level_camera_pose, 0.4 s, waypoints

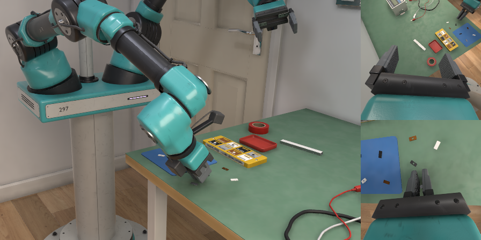R 60 417 819, 45 79 41, 66 1 -75, 10. L 290 143 1214, 12 52 -85, -96 27 3, 94. Camera 442, 1 34 94, 100 -3 0
R515604455545579541566501425010 L573536553512552415404527503094

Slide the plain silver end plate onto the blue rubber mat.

R515605455545579541566501425010 L573536554
